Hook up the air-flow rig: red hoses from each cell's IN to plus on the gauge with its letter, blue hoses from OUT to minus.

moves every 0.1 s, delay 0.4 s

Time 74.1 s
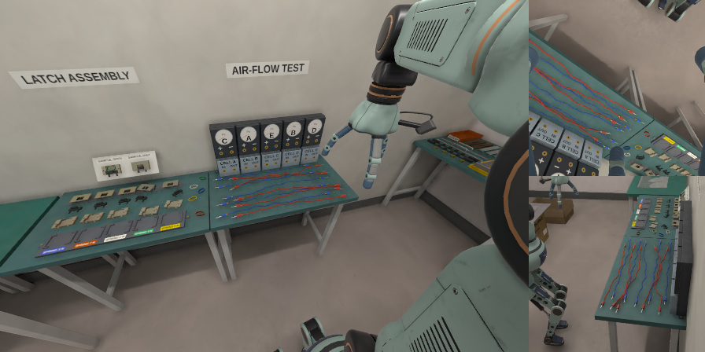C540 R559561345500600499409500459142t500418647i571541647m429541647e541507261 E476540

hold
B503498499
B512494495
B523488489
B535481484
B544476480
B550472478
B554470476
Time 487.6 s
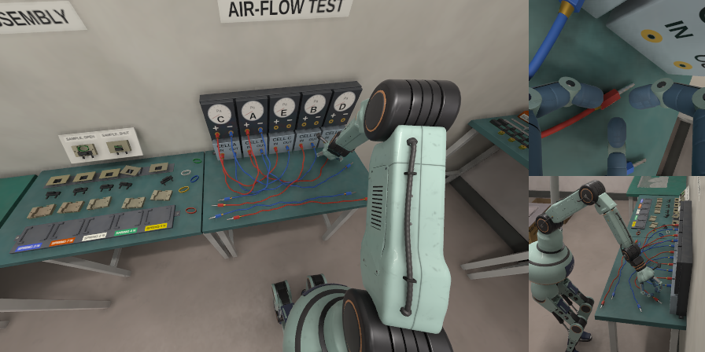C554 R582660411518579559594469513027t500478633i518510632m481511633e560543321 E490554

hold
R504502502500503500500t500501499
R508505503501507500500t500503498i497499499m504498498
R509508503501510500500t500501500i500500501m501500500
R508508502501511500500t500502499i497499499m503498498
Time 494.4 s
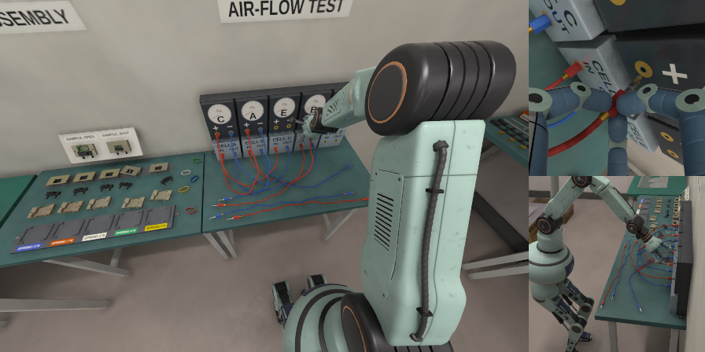C554 R550630415501573568571452551009t500486633i508504631m487508633e549527307 E490554

R498500505510503497500i499499500m510492491
R499500505513503498500t500509493i498498499m511492491
R499499505514502501500
R498499504515499504500
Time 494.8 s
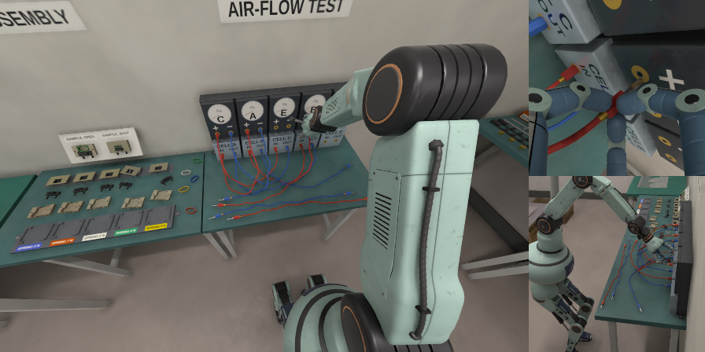C554 R550630417500573568571452551010t500486633i508504632m486507633e549528308 E490554

R498499505515498506500m512493492
R499500505514497508500
R499500504512496510500t499510493i500500501
R499499503508496507500
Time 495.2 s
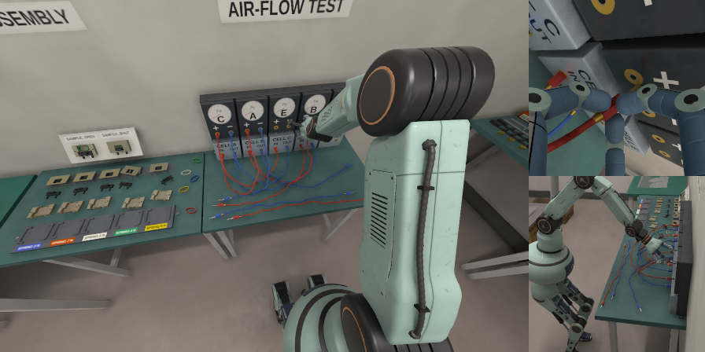C554 R549630418504561579572444540010t500485633i507503631m485506632e548529309 E490554

R499500503
hold
hold
hold
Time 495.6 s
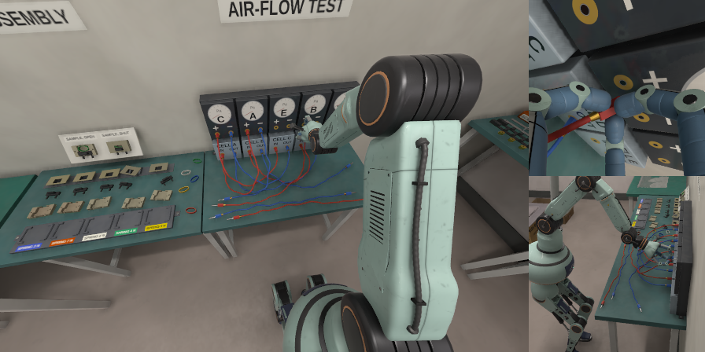C554 R549629420496544590577445531009t500486633i506503629m485506633e550532312 E490554

hold
hold
hold
Rt499510492m513493490
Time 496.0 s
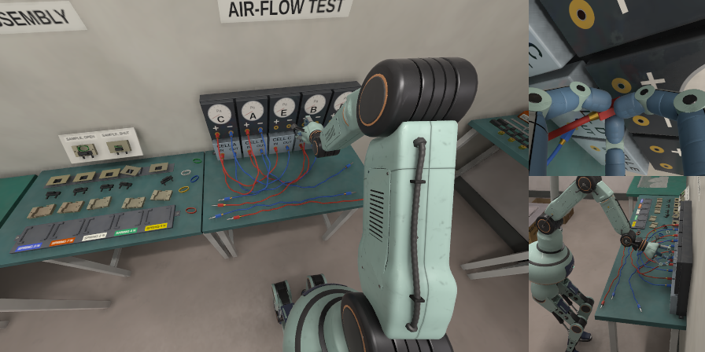C554 R549629420493541591578445530009t500486633i506503629m485506633e551533313 E490554

R501500497499500500500
R504500490498501500500
R509502482496501501500
R516506477494501501500t500506495i501501502m509492492
R525512477492501502500
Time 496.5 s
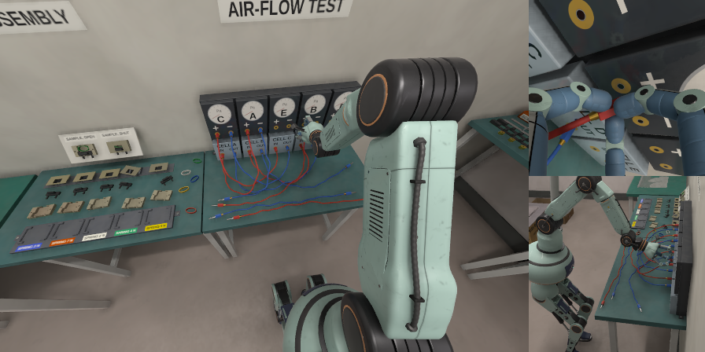C554 R549629420493541591578445530009t500486633i506503629m485507633e551533313 E490554

R533518481491502503500
R538525485489503503500m509492492
R540528490489503502500
R539530496489503502500
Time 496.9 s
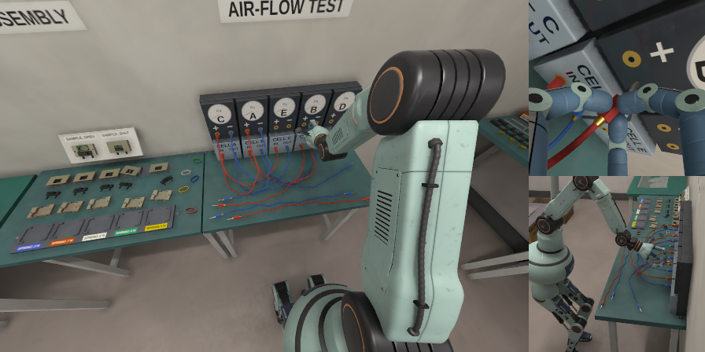C554 R554631412494547588579448533010t500487633i509504632m487509633e552530310 E490554

R536533501490503502500
R532535505491502501500
R528536509492501501500
R521534510494501500500t500507495
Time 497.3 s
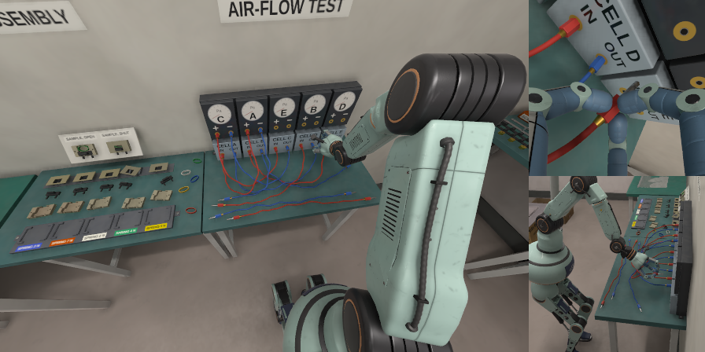C554 R571642406495559580582457537010t500487633i509504632m487508633e560531311 E490554

R513531508495501500500i498499499m510491492
R506524505497500500500t500508495i497498498m511490491
R502517503t500506496i499500500m508492493
R500511502499500500500
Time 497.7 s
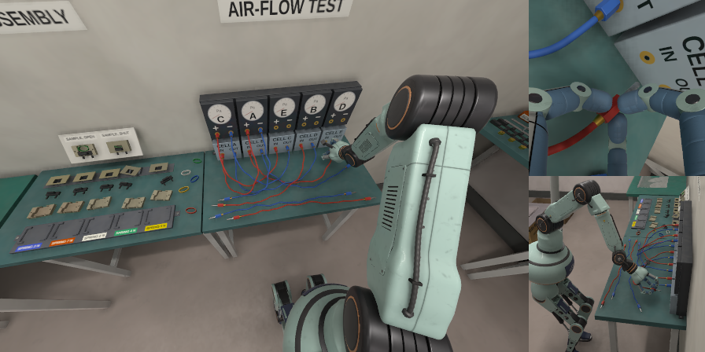C554 R584658409496569572584463540010t500486633i509505632m487508633e568541318 E490554

hold
R500501500
hold
hold
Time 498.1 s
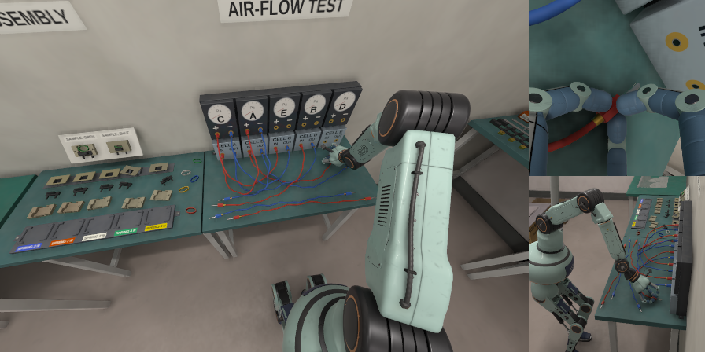C554 R587667411497572570584465541009t500486633i508504632m487508633e571549323 E490554

hold
Rt500503498m504496497
Rt500499500m501500500
Rt500498500i502501500m498501500
Rt500496500i504502500m496502500
Rt500492500i510506500m492504500
Rt500492499m492504499
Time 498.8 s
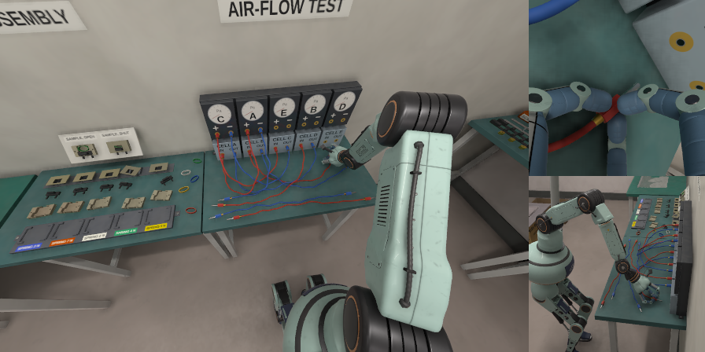C554 R587668411497572569584465541010t500486633i508505632m487508633e571550324 E490554

Rt500493499m492504500
Rm494503500
hold
hold
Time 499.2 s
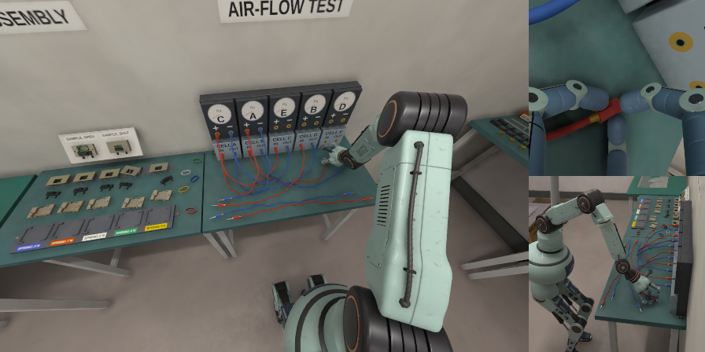C554 R587668411497572569584465541017t500482633i511507632m484510632e571550324 E490554

R500497500t500501501i499499500m499500501
R500489500t500505499i495497497m504497498
R498483498499500500500t500508497i492495495m509495496
R494484495496500500500t500508497i491495495m510494495
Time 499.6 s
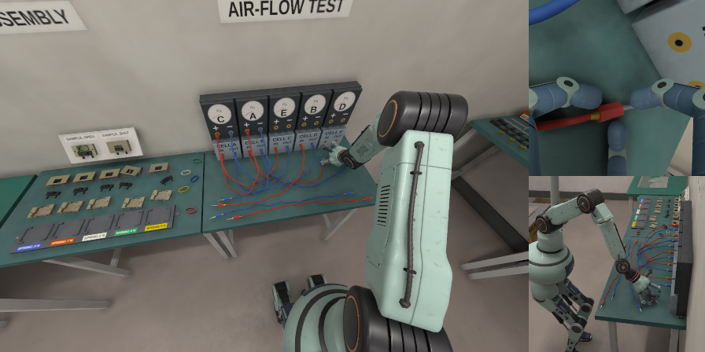C554 R587668411497572569584465541030t500477631i518511632m478513632e571550323 E490554

R490488493494500500500t500498502i503502502m499501502
R489489492493500499500i507504504m498501504
R493492493494500499500
R497496497
